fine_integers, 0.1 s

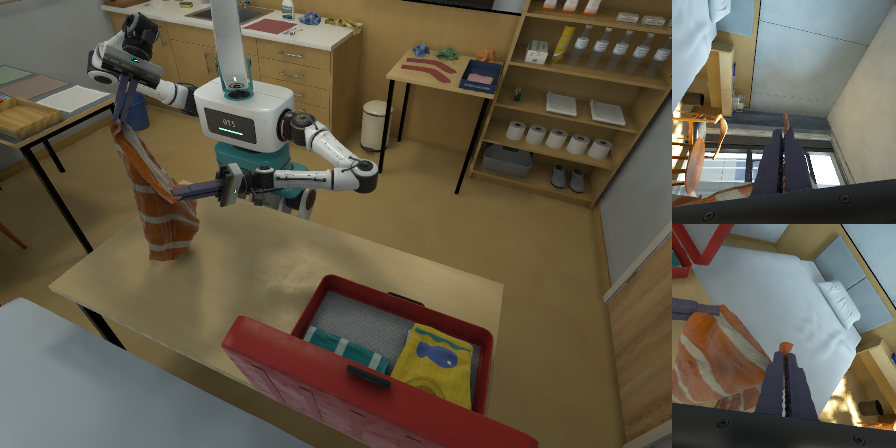R 509 -35 519, 79 23 -57, 56 -63 53, 4. L 551 127 360, 85 -48 21, -3 35 94, 3. Base. Camera 1075 787 968, -68 -27 -69, -40 92 3
50939,-3455,51916,23128,12367,13430,443,55055,12731,35964,10857,8686,6398,340,0,0,0

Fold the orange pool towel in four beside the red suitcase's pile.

51012,-4040,52012,23508,11779,13589,249,55034,12708,36800,11441,8596,7280,502,-24,0,0
